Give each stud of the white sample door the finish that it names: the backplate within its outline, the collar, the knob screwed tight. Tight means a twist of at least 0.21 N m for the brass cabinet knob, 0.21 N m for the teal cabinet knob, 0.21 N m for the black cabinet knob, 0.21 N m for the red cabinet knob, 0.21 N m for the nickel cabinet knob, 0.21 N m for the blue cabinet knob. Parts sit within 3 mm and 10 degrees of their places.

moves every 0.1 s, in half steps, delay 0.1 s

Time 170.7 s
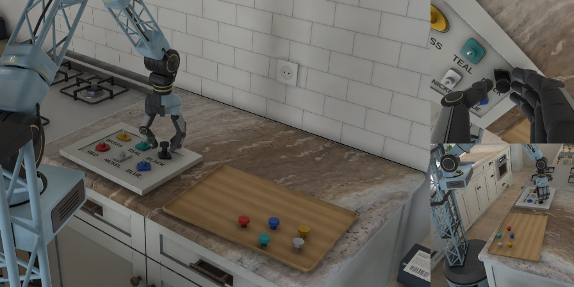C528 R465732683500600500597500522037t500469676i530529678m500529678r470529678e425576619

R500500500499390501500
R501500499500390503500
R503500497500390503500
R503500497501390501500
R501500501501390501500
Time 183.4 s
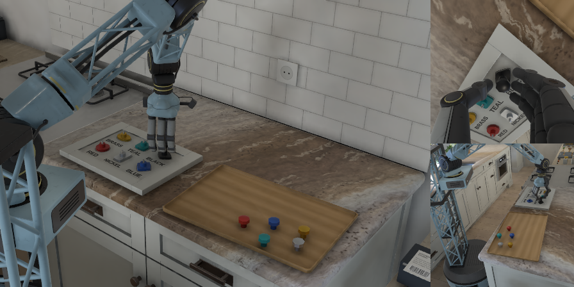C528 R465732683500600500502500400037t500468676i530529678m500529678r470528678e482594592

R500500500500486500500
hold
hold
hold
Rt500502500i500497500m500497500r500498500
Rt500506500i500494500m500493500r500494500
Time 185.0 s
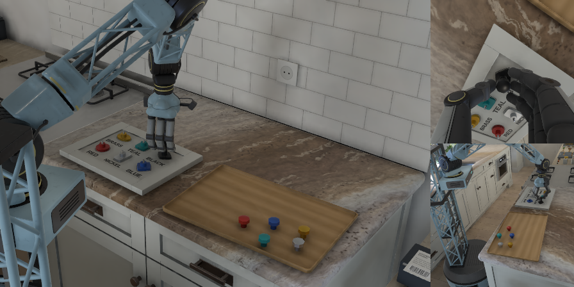C528 R465732683500600500467500406027t500476674i530520677m500527678r470520676e479591594

R501500499501598499500t500507498
R501500499500600500500m500490498
R501500499500600500500t500508498r500499500
R500500500499602499500
R499500499499602499500
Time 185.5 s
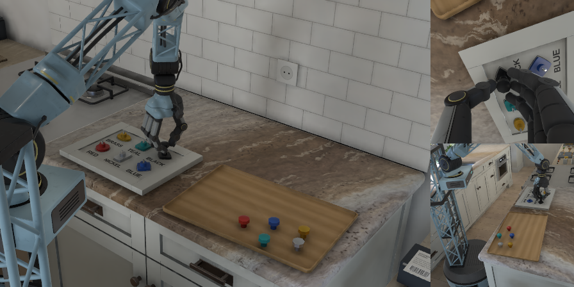C528 R466732683500600500406500466027t500476675i530518677m500527679r470519676e468584599

R499500499500604500500
R500500497500604500500
R499500499499606499500
R499500499499608499500e454484522
R499500499500610497500i500499500m500489497r500499500
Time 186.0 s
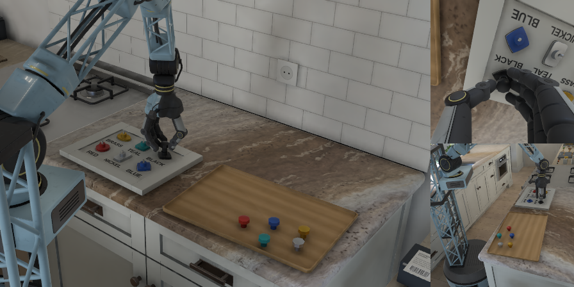C528 R466732683499600500417500556027t500476675i530518677m500526679r470518676e457579605

R499500499501610499500
R499500499499608499500
R499500499499608499500
R497500500499610499500
R497500500501612499500
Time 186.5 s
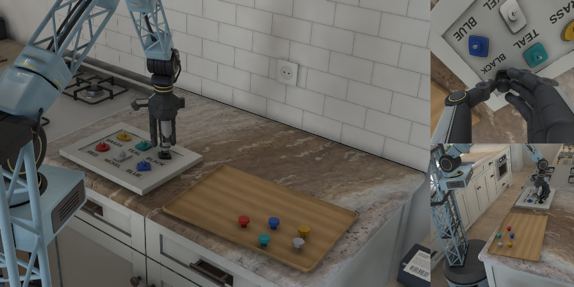C528 R465732682500600500500500600027t500476675i530517677m500526679r470518676e443576611

R497500500500614500500
R500500500499614499500
R499502501499614499500
R499500501500614497500
R499500501501614499500
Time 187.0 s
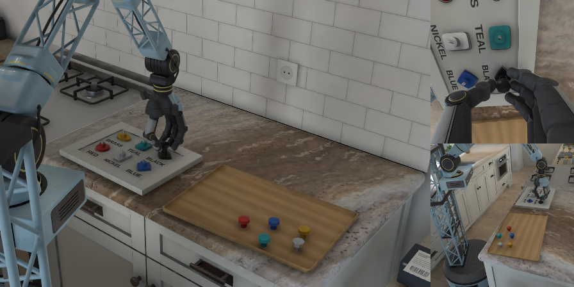C528 R464732683500600500585500553027t500476675i530517677m500526679r470518676e429576617

R499502501500610500500
R500500500499608499500
R500500500499608499500
R500502500499610499500
R500500500500610500500
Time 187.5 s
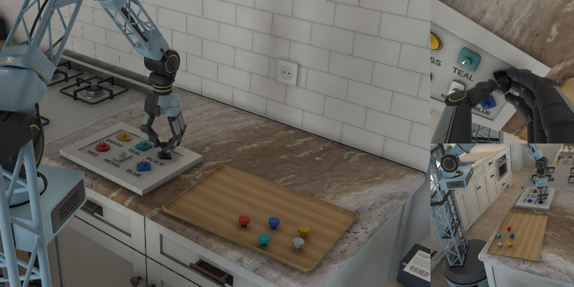C528 R464732683500600500591500459027t500476675i530517677m500526679r470517676e416579623

R500502500501608499500
R500502500500606497500
R500500500499604499500
R503502500500604500500
R501500499500604500500
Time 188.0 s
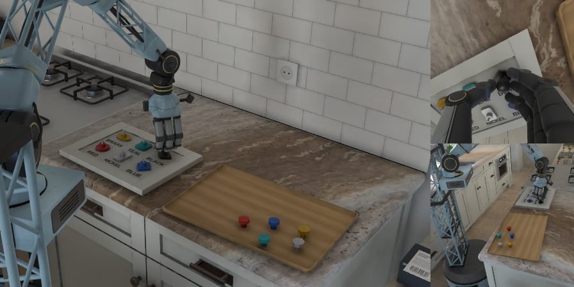C528 R465732684500600500520500402027t500476675i530517677m500526679r470517676e403584628

R501500499501602499500
R501502499500600497500
R501500499499596499500
R501502499500590500500
R500502500500570500500
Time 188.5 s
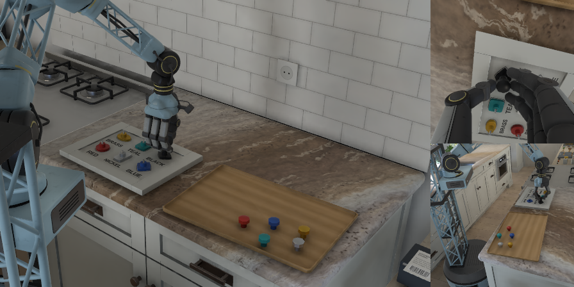C528 R465733684500600500438500422027t500476675i530517677m500526679r470517676e393591632

R500500500500546500500
R500500500500522500500
hold
hold
R499500499500496500500t500507498i500499500m500490497
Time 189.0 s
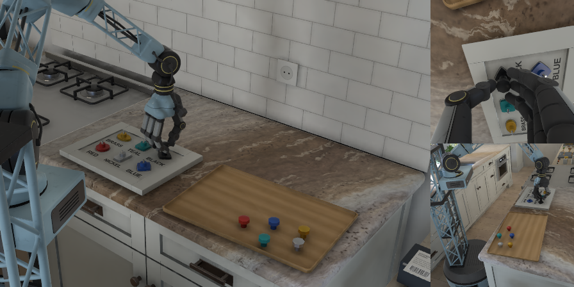C528 R465733683500600500422500437027t500476675i530517677m500526679r470517676e391593633

R497500500500490500500t500503499m500496499
R497500500500476500500t500499500i500501500m500501500
R497500500500460500500r500501500
R497500500500436500500t500499500i500502500m500501500r500502500
R499500499500414500500i500502500m500501500
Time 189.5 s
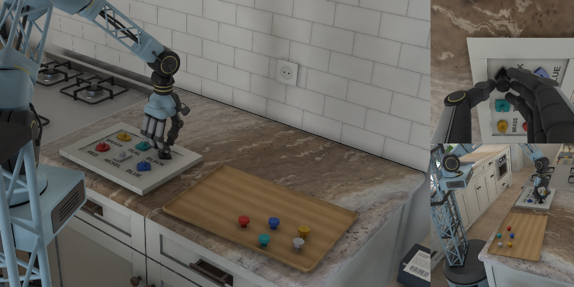C528 R465733684500600500443500418030t500474675i530518677m500528679r470518676e394590631

R499500499500404500500t500498500i500503500m500503500r500503500
R500498500499400501500t500495500i500507501m500504500r500507501
R499500499499398501500t500494500i500508501m500502499r500508501
R500498500500396500500i500507501m500500499r500507501
R500500497501396501500t500498500i500505501r500505501
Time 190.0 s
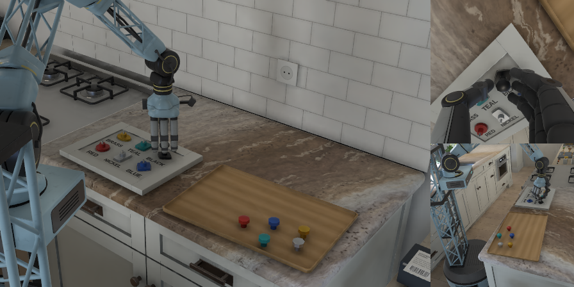C528 R465733683500600500528500404038t500469676i530526678m500530678r470526677e404583627

R499498499500396503500m500499500
R501500499499396501500
R500500500500396500500i500501500
R499498499501396501500
R500498497500394503500
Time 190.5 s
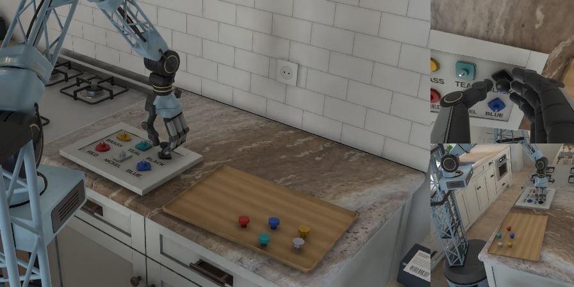C528 R464732683500600500594500466038t500468676i530528678m500529678r470528678e417578622

R503500497499390501500
R501500499500390500500
R500500500500390500500
R500498497500392503500
R501500499500392503500
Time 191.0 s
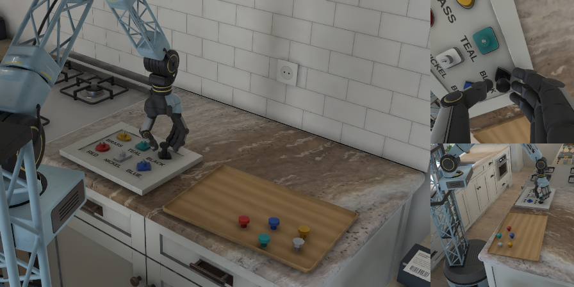C528 R464732683500600500581500559038t500468676i530529678m500529678r470529678e430576616

R503500500499390501500
R503500500500390500500
R501500501499390501500
R501500499500392503500
R503500500500392503500
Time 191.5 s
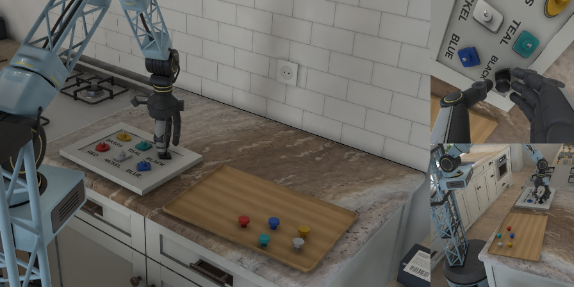C528 R465732683500600500496500600037t500468676i530529678m500529678r470529678e444576611

R501500499500390500500
R500500500500390500500
R500500500500390503500
R503500503500392503500
R503500503500392500500
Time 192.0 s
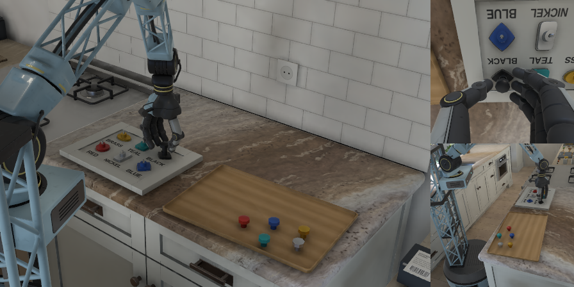C528 R466732683500600500415500553037t500468676i530529678m500529678r470529678e457579605

R497500506500394500500
R496500507500396500500
R499500507501396501500
R496500504500398503500
R493500504500404500500
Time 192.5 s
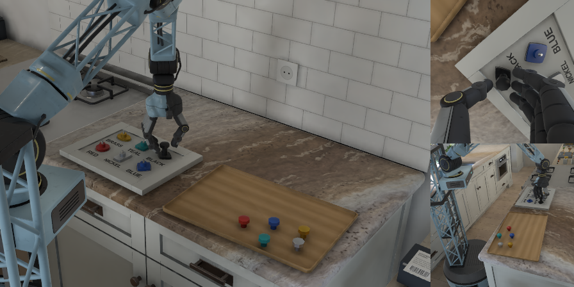C528 R465732684500600500407500463037t500468676i530529678m500529678r470529678e469585600

R493500504500418500500
R493500501500442500500
R497500500500466500500
hold
hold
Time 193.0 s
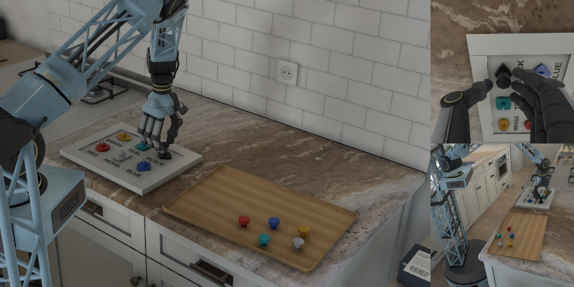C528 R464732685500600500433500425037t500468676i530529678m500529678r470529678e473588598

R500500500
hold
Rt500516501i500492502m500492502
Rt500525493i500483494m500483494
Rt500526492i500483494m500483494
Rt500528488i500483494m500483494
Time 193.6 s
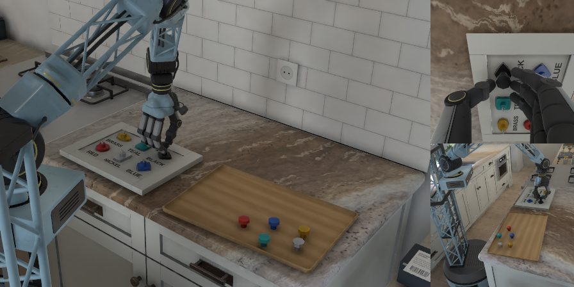C528 R464732685500600500433500426023t500479676i530518677m500525679r470529678e473588598

Rt500529485i500484492m500483494
Rt500530483
hold
Ri500485493
Rt500528484m500481493
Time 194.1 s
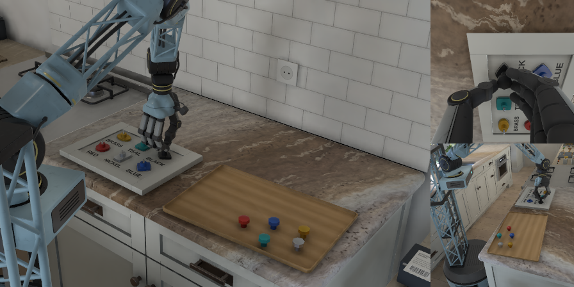C528 R464733685500600500433500426021t500481674i530516675m500526678r470529678e473588598

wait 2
R499498499500506500500
R500500500500518500500
R503502500500536500500
R503500500501552499500
R506500500501574499500
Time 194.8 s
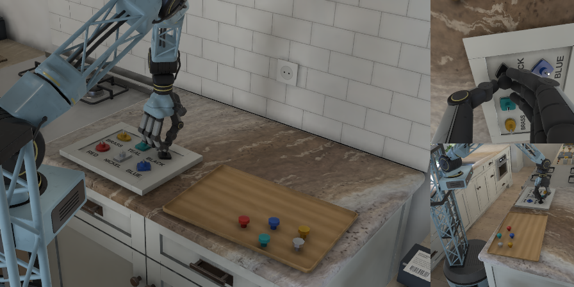C528 R465733686500600500418500442021t500482674i530516674m500527678r470529678e471587600

R507500499500594500500
R507500496500604500500
R507500496501608499500e461478517
R504500493500608497500
R504500493500608497500
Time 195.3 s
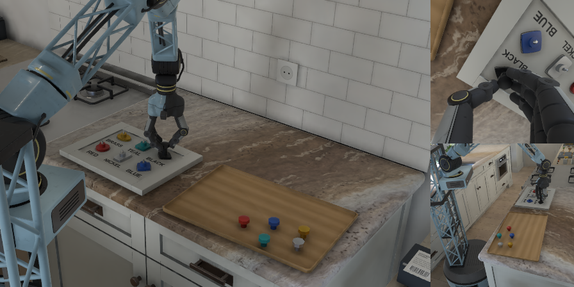C528 R467733685499600500404499527021t500482673i530516674m500527678r470529678e462582604

R503500491499608499500
R501500490500608497500
R498500490500608497500
R497500492500608497500
R496500490499608499500
